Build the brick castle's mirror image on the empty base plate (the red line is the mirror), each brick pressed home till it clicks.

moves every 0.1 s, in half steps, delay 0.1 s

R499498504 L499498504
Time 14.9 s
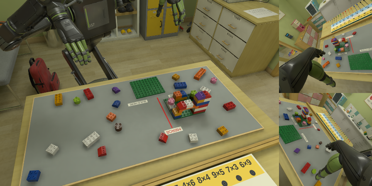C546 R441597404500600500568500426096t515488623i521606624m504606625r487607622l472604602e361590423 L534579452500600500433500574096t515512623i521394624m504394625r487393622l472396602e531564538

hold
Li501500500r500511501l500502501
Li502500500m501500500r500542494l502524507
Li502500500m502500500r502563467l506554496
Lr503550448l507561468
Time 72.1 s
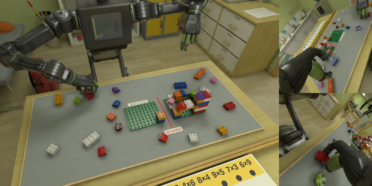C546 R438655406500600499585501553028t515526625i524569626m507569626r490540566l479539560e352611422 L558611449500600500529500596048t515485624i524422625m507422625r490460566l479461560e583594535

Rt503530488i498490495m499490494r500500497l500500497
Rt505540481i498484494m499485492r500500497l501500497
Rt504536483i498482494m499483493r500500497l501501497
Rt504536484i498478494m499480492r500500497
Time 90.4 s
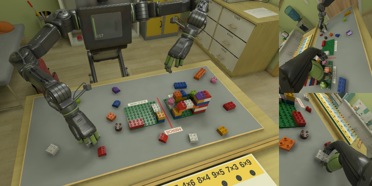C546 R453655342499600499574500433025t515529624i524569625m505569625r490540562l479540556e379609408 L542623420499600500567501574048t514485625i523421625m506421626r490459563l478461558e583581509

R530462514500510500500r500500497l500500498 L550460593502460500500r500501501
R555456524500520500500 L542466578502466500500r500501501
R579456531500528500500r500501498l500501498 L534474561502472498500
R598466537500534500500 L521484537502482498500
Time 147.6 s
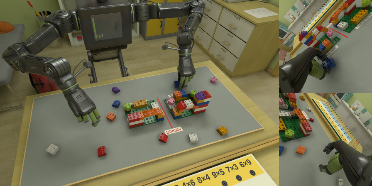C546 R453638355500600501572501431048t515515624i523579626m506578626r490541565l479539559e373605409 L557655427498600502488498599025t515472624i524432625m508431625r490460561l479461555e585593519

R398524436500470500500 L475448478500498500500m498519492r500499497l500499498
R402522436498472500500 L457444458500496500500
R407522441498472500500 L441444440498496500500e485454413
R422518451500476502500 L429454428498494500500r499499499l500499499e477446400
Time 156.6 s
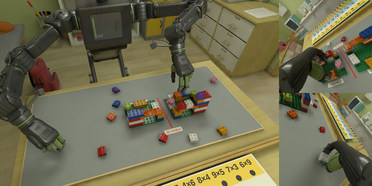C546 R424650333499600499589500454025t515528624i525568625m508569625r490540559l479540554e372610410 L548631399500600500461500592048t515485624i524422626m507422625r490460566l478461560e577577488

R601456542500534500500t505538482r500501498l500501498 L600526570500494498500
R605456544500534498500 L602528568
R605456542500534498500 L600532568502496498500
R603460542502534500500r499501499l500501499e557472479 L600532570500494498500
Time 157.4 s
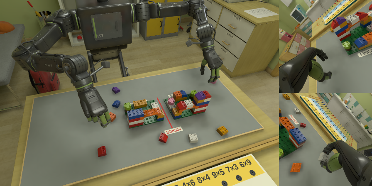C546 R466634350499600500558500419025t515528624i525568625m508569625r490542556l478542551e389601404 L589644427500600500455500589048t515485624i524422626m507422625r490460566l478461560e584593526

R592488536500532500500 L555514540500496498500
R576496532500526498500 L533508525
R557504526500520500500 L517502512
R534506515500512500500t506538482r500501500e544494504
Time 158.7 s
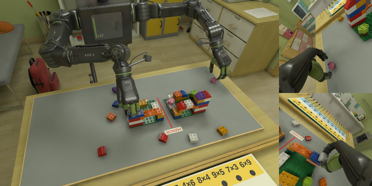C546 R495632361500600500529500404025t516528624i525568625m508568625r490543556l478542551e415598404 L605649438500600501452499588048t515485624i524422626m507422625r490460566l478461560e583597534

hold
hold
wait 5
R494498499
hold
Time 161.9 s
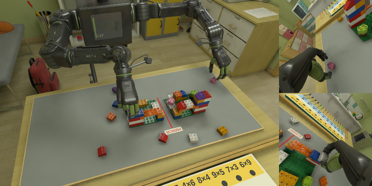C546 R494634362498600498527498404025t516528624i525568625m508568625r490543556l478542551e415599405 L605649438500600501452499588048t515485624i524422626m507422625r490460566l478461560e583597534

R496518501
R496522503
R496522503
R495526505
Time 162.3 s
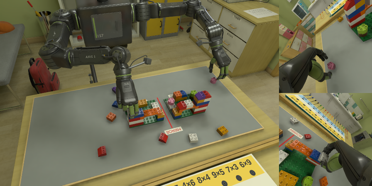C546 R494635362498600497527498404025t517528624i525568625m508568625r490543556l478542551e414600404 L605649438500600501452499588048t515485624i524422626m507422625r490460566l478461560e583597534

R495530505t503537483i497480494m498480492
R498498500502500500500
hold
hold
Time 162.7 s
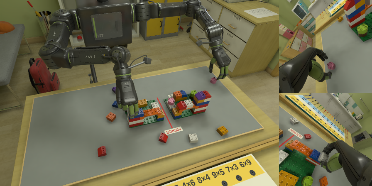C546 R494635362499600498527498404025t516529624i525569625m508569625r490543556l478542551e414600404 L605649438500600501452499588048t515485624i524422626m507422625r490460566l478461560e583597534

hold
hold
hold
R498500502502500502500t502520493i498490497m498490496 L498506500500502502500
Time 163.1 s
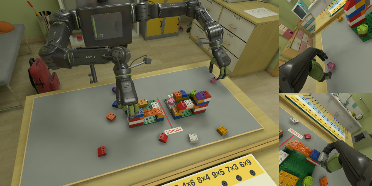C546 R494635362499600498527498404025t516529624i525569625m508569625r490543556l478542551e414600404 L605649438500600501452499588048t515485624i524422626m507422625r490460566l478461560e583597534

Rt500501500i500500501m500499500 L500516498501502504500t500499500i500501500
R498498502t500498500i500502500m500502500 L500524498501502504500t501494500i500504500m500503500r500500499l501500499
R498494502t500496500i500504500m501504500 L498526500t500497500i500503500r500500501l501500500
R498486502t500491500i500507500m500507500r500499502l500499501 L496524499t501492499i500505499m500504499r500500499l500500499
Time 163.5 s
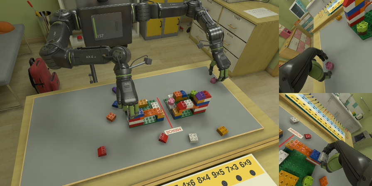C546 R494635362498600498526499404030t516526624i525571626m508571625r490543556l478542551e415599404 L605653438498600502453497588043t515482624i524425626m507423625r490460565l479461559e584597533

R498476502t500495500i500503500m499502500 L496520501t500498500i500502500m500503500r500500501l500500501
R498470500t499492500i499506500m499505500r500498506l501498505 L498512502t500493499i500505499m500503499r500500499l500500499
R496468501i499503500m499503500r500499504l501499503 L498506502t499498501i500504500m500503501r500500501l500500501
R483466506500496500500l501499506 Lt500491501i500511500m500511501
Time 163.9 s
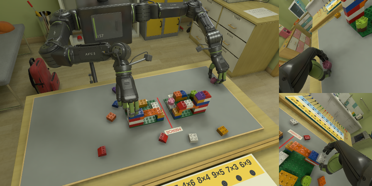C546 R494630362498600498527499404044t516518624i524577626m507577625r490541560l478540554e415598405 L605657438498600502453498588033t515476624i524429625m507427625r490460565l479461559e584597532

R466466512500492500500r500500502 Lt500491501m500511501
R441468518500488498500l500499504 L496496501500502500500t500497499i500501500m500501499
R418470527502484498500r500500502l500500502 Lt501486495i499504497m499502496r500500497l501500498
R401472533502482500500r500500502e395496502 L498498502t503478492i498508496m499507495
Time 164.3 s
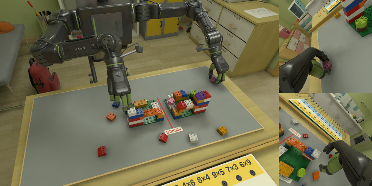C546 R485624365498600498533499406048t515515624i524578626m507578625r490541563l478539559e407595404 L605658438498600502454497589027t515474625i524433626m507432626r490460566l478461560e584597532

R392474538502480500500r500500502e386496511 Lt502484495i498508497m500506497r500500497l501500497
R388474538502478500500e384498521 L498492500t502484496i498511498m500509498r500500497l501500497
R388476538502476500500r500499501 L496486499r500500497
R388476540504476501500r500499501 L487476494500506500500r500500497l500500498
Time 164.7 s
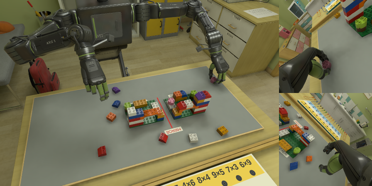C546 R461618373499600498548499412048t515515624i524578626m507578625r490541565l478539559e382595406 L605657438498600502454497589025t515472624i524433625m506432625r490460562l479461556e584597532

R388476540504478501500 L472468486500516500500r500500497l500500498
R388480538502478500500 L447462473500530500500t502482494m500507497l500500498
R386482537502476498500 L427458460498542500500r500499497l500499498
R386484537504476499500 L412458452498552500500
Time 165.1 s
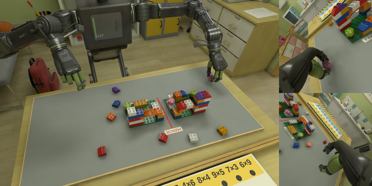C546 R440614380499600499560500420048t515515624i524578626m507578625r490540566l478539559e358596416 L599651434498600502466498594024t515473624i524433625m506433625r491460559l479461554e584596530

R388486538504478501500 L402458447500558500500e503472448
R392486536502480500500 L400460444500560500500t502482495r499499499l500499498e502468436
R400488535502480498500 L403460443498558500500t502481494i499511496m500508497
R415490529502482498500 L400468444500558500500t502478493i498513496m500510497r500499499
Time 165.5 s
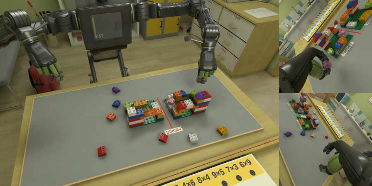C546 R413611389499600500574500433048t515515624i524578626m507578625r490540566l478539559e338597435 L576641421499600501514499599024t515472624i524433625m506432625r490459557l478459552e585591520

R435494522502486500500 L401474442500560500500r500498499
R460496513502492500500 L401482442500560500500t503477492
R481498508 L401488442498560500500t503475492i498513496m500511496
R494498503500498500500 L403496443498560500500e469494399
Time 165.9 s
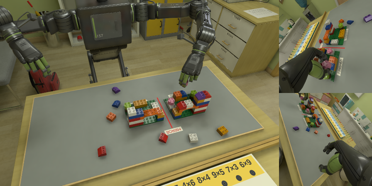C546 R401610394500600501580500440048t515515624i524578626m507578625r490540566l478539559e330596448 L554636408500600501556499583024t515472624i524433625m506433625r490457556l478459551e583587501

L402504445500558500500e459496396
L404516447500556500500i498514496e453510399
R500498502 L410526450498554500500e446520402
L425536460498546500500
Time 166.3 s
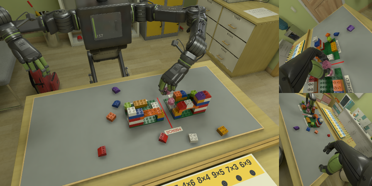C546 R400610394500600500580500440048t515515624i524578626m507578625r490540566l478539559e330596449 L533638395500600501586500550024t515472624i524433625m506433625r490457556l478459551e574587478

L443542470500534500500
L466536483500522500500
L483522494498512500500
L496508499
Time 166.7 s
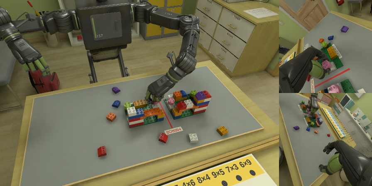C546 R400610394500600501580500440048t515515624i524578626m507578625r490540566l478539559e329596449 L522646389500600501596500528024t515472624i524433625m506432625r490457556l478459551e564593463

hold
hold
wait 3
R504498503 L504498503
R506498503 L506498503
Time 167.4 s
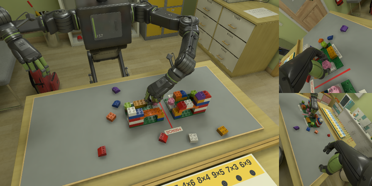C546 R400610394500600501580500440048t515515624i524578626m507578625r490540566l478539559e329596449 L522647388500600500596500528024t515472624i524433625m506432625r490457556l478459551e564594463

hold
hold
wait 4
L501500504502500502500
L503502504507498505500
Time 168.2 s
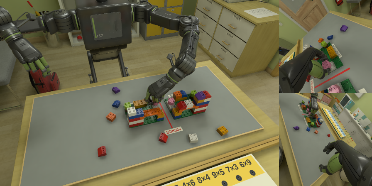C546 R401610394500600500580500440048t515515624i524578626m507578625r490540566l478539559e330596449 L523647388500600500596500528024t515472624i524433625m506432625r490457556l478459551e564594463

L503506504507496505500
L501508504
L501510504
L502508502
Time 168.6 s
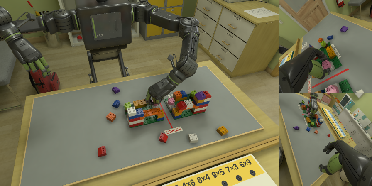C546 R401610394500600501580500440048t515515624i524578626m507578625r490540566l478539559e330596449 L523649389497600504595501530024t515472624i524433625m506432625r490457556l478459551e564596462

L500504502500500500500
L496500501
L498500500
L502500498
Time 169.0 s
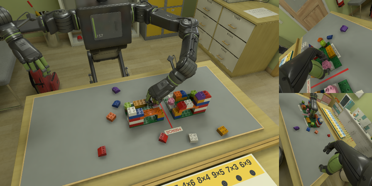C546 R401610394500600500580500440048t515515624i524578626m507578625r490540566l478539559e330596449 L523649389497600504595501530024t515472624i524433625m506433625r490457556l478459551e563596462

L506500499
L508500503
R502498502 L505500509
L501502510
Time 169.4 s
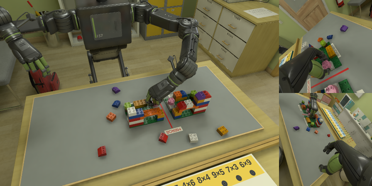C546 R400610394500600500580500440048t515515624i524578626m507578625r490540566l478539559e330596449 L523649389497600504596501529024t515472624i524433625m506432625r490457556l478459551e563596462

L499504508
L499506504
L500512502
L499516504
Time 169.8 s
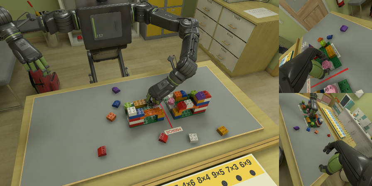C546 R401610394500600500580500440048t515515624i524578626m507578625r490540566l478539559e330596449 L523650389497600504595502530024t514472624i524433625m506433625r490457556l478459551e564597463

Re500502500 L499518506e498502498
L499522506
L499522506
L502498502500500500500
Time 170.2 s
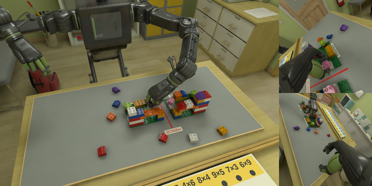C546 R400610394500600500580500440048t515515624i524578626m507578625r490540566l478539559e330596449 L523651389497600503595502530024t514472624i524434625m506433625r490457556l478459551e564596462

L502498502502500500500t503475491i498512496
hold
hold
hold
hold
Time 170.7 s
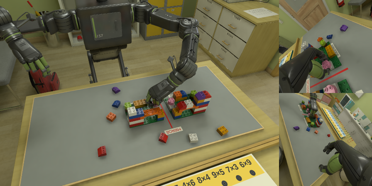C546 R401610394500600500580500440048t515515624i524578626m507578625r490540566l478539559e330596449 L523650389497600504595502530024t514472624i524433625m506433625r490457556l478459551e564596462

Lt502479493i499511497m499510496
Lt501491498i499505499m500504499
Lt500501500i500499500m500499500
Lt500503500i500497500m501497500
Lt500503500i500496500m500496500
L500500502500502500500
Lt500504500i500497500m500497500
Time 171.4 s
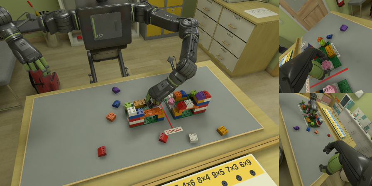C546 R401610394500600501580500440048t515515624i524578626m507578625r490540566l478539559e330596449 L523651389497600504595502530031t514475624i524430625m506429625r490457556l478459551e564597462

L500494502500500500500t500506500i500497500m500497500r500501502l501502502
L502492502t501505500r500502506l500502505
L502486502i500498500r500501504l500501504
L502480502t501504500i500496500m500497500r500501503l500500503
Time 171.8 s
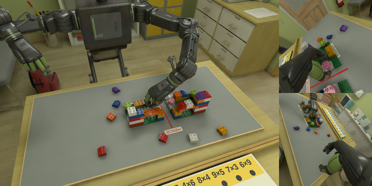C546 R400610394500600500580500440048t515515624i524578626m507578625r490540566l478539559e330596449 L523650389497600505596501530040t515481624i524426625m506426625r490459560l478461554e563596462

L500472502t500504500i500496500m500496500r500502504l500499503
L499468504
L489468505500494500500l500500502
L475468505500484500500r500500502
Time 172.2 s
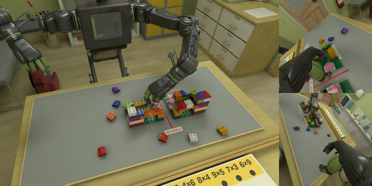C546 R401610394500600500580500440048t515515624i524578626m507578625r490540566l478539559e330596449 L522644389497600504595501530047t515484624i524422625m506422625r490461564l478460558e564594462

L449470507498472498500r500499501l500500501e507466511
L426476508496458497500r500499501l501500501e505456511
L410484510496450497500r500499501e494448503
L404490511498448500500e476428495
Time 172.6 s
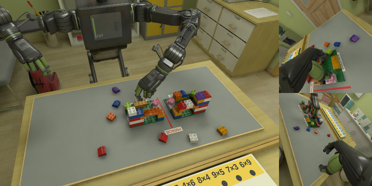C546 R401610394500600500580500440048t515515624i524578626m507578625r490540566l478539559e330596449 L510639390499600503584499553048t515485624i524422625m506422625r490460565l479460559e565587465

L406496512498450500500l500501501e454412484
L414502511498454500500e440414480
L420508512498458502500e427420476
L428518513498462502500e421436473
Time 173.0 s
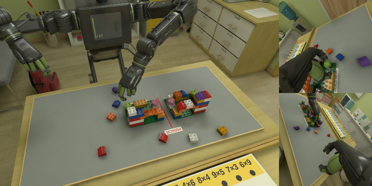C546 R400610394500600501580501440048t515515624i524578626m507578625r490540566l478539559e330596449 L492640392500600502563498578048t515485624i524422625m506422625r490460566l479461560e556570462

L434528511498464502500e426466468
L453534508500474502500e447494471
L475532505500484502500e477516477
L492524503e500528484
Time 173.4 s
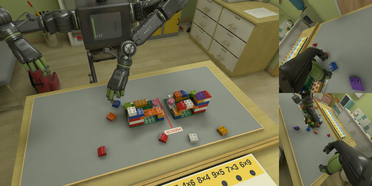C546 R400610394500600501580500440048t515515624i524578626m507578625r490540566l478539559e330596449 L478646393501600501541499591048t515485624i524422625m506422625r490460566l479461560e541561456

L500514502e507526491
Le506514497
hold
hold
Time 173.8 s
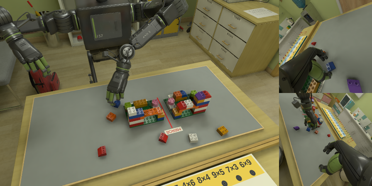C546 R401610394500600500580501440048t515515624i524578626m507578625r490540566l478539559e330596449 L477650393500600501538499593048t515485624i524422625m506422625r490460566l479461560e542566453

hold
hold
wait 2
L504506501500498500500
L506516499502496500500t500499500
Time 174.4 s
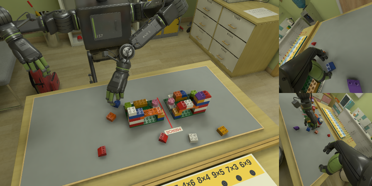C546 R401610394500600501580500440048t515515624i524578626m507578625r490540566l478539559e330596449 L477650393500600501538499593048t515485624i524422625m506422625r490460566l479461560e542566453

L504524499502496500500t501493500i500503500m500503500r500500499l500500499
R502498502 L504526499502498500500t500497500r499500500l501500500
L502522500t501489499i499506500m500506499r500500499l500500499
L502518502t500499500i500503500m500503500r500500501l501500500e503522492
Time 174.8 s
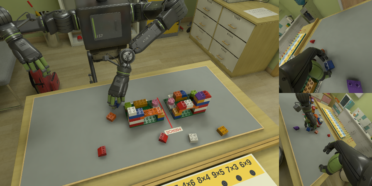C546 R401610394500600500580500440048t515515624i524578626m507578625r490540566l478539559e330596449 L478655392500600502536498593041t515480624i524425625m506424625r490460566l479461559e541569452

L501512504t500492499i500504499m500504499r500500499l500500499
L502506502t499499501i500504500m500503501r500500501l500500501
Lt499491501i500511501m500511501
Lt500504501i500510501m500511501
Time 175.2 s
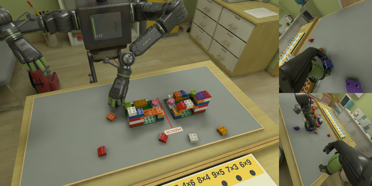C546 R401610394500600500580500440048t515515624i524578626m507578625r490540566l478539559e330596449 L478658392500600502536498593030t515475624i524430625m506429625r490460566l479461559e542573451

Lt501492498i499502499m500502499r500500499l500500499
Lt503473491i498507496m499507495r500500497l501500497
Lt505458481i498512494m499512492
Lt505461482i498517494m499516492r500500497l501499497
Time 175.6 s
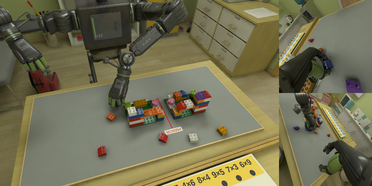C546 R400610394500600501580500440048t515515624i524578626m507578625r490540566l478539559e330596449 L478658392500600502536498593027t515474624i523432625m506432625r490460565l479461559e542572451

Lt504462483i498522493m499520492r500500497
Lm499521491r500500497l501500498
Lr500500497l500500498
Lr500500497l500500498
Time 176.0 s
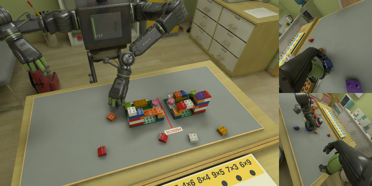C546 R400610394500600501580500440048t515515624i524578626m507578625r490540566l478539559e330596449 L478658392500600502536498593025t516471624i524431625m505431625r490460561l479460556e542573451

L501494504
R504498501 L501488504m500520492r500499497l500499498
R511504493500502500500 L502476502
R522512483500506500500 L502466500500498500500
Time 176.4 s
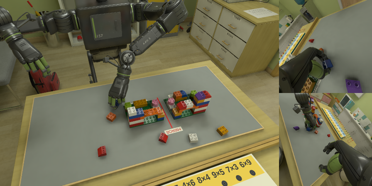C546 R401610393500600500580500440048t515515624i524578626m507578625r490540566l478539559e330596448 L478657393500600502536498593025t516471624i524431625m506431625r490460558l479460553e542572451

R541518465500512500500 L502456500r499499499l500499499
R557522449500516500500 L502452502
R569528437500520502500 L512450502500492500500
R576534429498522502500 L524454499500482500500t503462482r500498499e504468519
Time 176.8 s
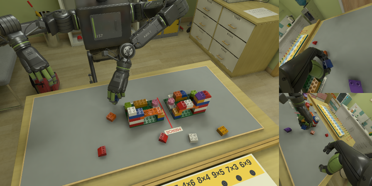C546 R411615384500600501574501432048t515515624i524578626m507578625r490540566l478539559e335598439 L479647393500600502534498594025t516471624i524431625m506431625r490459557l478458552e543567453

R578538428498522500500 L542464500498470500500e505470521
R578542430498522500500 L559476500498458500500e509476521
R580546430498522500500 L567486499498452500500e510484517
R580548428498522500500 L569496497498450500500e509490511
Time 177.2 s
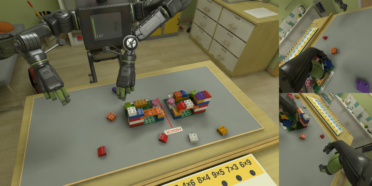C546 R428624367500600501561501421048t515515624i524578626m507578625r490540566l478539559e350602423 L489641392500600501509499600025t515471624i524431625m506431625r490457556l478458551e545561458

R578550426498524502500 L563508498498454500500e505498505
R578550426496524501500 L551516499498462500500e502504498
R578548428496522499500 L532526500500476500500e499512492
R576546427498522500500 L516530500500488500500e498516488
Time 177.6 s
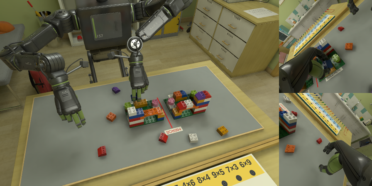C546 R445636350500600501547501412048t515515624i524578626m507578625r490540566l478539559e368606411 L501643391500600500477500597025t515471624i524431625m506431625r490457556l478458551e547560460

R574544431498522500500 L506526501
R571538435498520500500 L502516502500498500500
R560532445498518500500
R546522458496514499500
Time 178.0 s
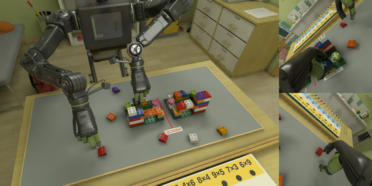C546 R459645337500600502534502406048t515515624i524578626m507578625r490540566l478539559e391608405 L503648391500600500473500596025t515471624i524431625m506431625r490457556l478458551e546563458

R528514473496508499500
R512506487498504500500
R503500496
L500498502
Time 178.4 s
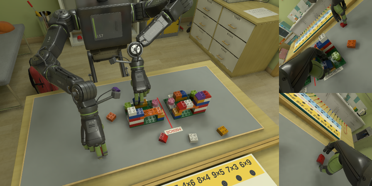C546 R467649330500600501527501404048t515515624i524578626m507578625r490540566l478539559e403609404 L503648391500600500473500596025t515471624i524431625m506431625r490457556l478458551e546563458

hold
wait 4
L501500504498498500500
L505504507494496499500
L505506507494496499500e510518497
